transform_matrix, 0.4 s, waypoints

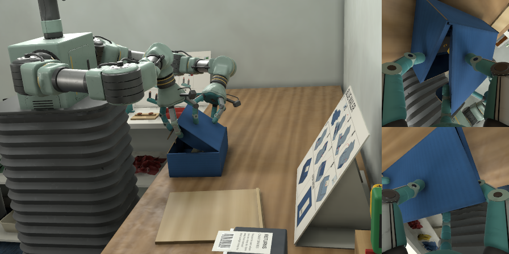R 438 -54 145, 18 15 -97, -82 -52 -24, 79, tips 0 -50 146, 40 22 146, -39 25 147. L 486 113 109, -26 -68 -68, 80 -54 24, 82, tips 0 48 146, 42 -25 147, -45 -23 146. Base. Camera 759 -1398 583, -20 93 -30, 98 18 -9
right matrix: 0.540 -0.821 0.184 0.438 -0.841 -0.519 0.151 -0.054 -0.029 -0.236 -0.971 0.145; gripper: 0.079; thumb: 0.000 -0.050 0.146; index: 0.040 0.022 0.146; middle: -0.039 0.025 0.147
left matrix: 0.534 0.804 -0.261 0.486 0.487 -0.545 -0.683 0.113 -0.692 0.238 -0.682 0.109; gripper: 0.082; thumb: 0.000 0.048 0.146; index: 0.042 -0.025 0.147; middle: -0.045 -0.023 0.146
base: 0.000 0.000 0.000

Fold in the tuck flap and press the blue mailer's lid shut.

right matrix: 0.442 -0.877 0.187 0.444 -0.895 -0.445 0.026 -0.055 0.060 -0.180 -0.982 0.140; gripper: 0.077; thumb: 0.000 -0.048 0.146; index: 0.039 0.022 0.146; middle: -0.041 0.021 0.147
left matrix: 0.531 0.805 -0.263 0.486 0.489 -0.545 -0.681 0.112 -0.692 0.233 -0.683 0.110; gripper: 0.083; thumb: 0.000 0.048 0.147; index: 0.042 -0.024 0.147; middle: -0.048 -0.022 0.147
